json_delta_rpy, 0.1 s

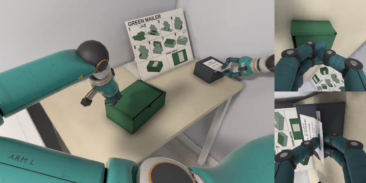R 680 -317 83, 77 30 -56, -52 -20 -83, 0, tips 0 -8 145, 12 5 146, -12 5 146. L 475 265 182, 41 -15 -90, 73 65 22, 0, tips 0 0 141, 12 3 143, -12 3 143. Base. Camera -22 301 617, 75 -19 -64, -24 -97 2

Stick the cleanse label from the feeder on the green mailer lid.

{"right": {"position": {"x": 1.7, "y": 0.9, "z": 9.4}}}
